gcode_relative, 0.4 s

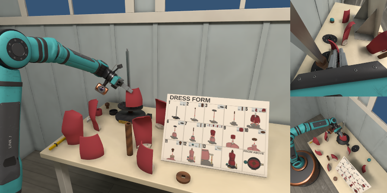R 634 -471 197, -26 -78 -57, -96 12 26, 7. Base. Camera -428 -456 582, 92 -9 -37, -10 -99 -2

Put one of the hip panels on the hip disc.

G91 G1 X0.4 Y0.2 Z-9.7 A0.0 B0.0 C0.0 S0.0
